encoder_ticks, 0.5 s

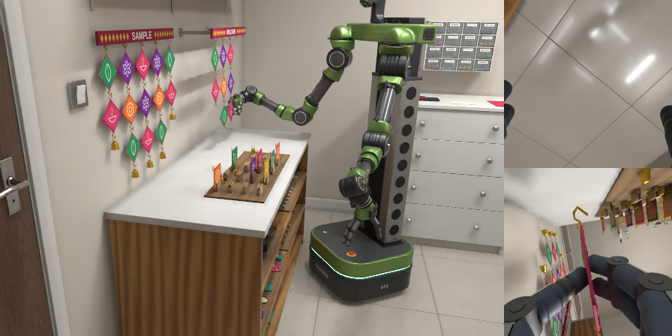R joints 46 24 89 66 -74 -157, 609 -441 937, 48 84 -26, -86 51 7, 0, tips 0 -6 145, 12 7 147, -12 9 146. L joints 41 32 51 -27 -114 -45, 442 593 633, 0 0 -100, -100 0 0, 126, tips 0 75 145, 12 -74 147, -12 -74 147. Torso joints 486. Base. Camera 1390 1824 1423, -35 -88 -32, -93 37 1
2570,2322,3062,2801,1210,264,0,0,-6,145,12,7,147,-12,9,146,2513,2417,2634,1738,754,1533,126,0,75,145,12,-74,147,-12,-74,147,486,0,0,2048

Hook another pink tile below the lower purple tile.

2571,2322,3058,2801,1212,260,0,0,-8,145,12,9,147,-12,10,146,2513,2417,2634,1738,754,1533,126,0,75,145,12,-74,147,-12,-74,147,486,0,0,2048
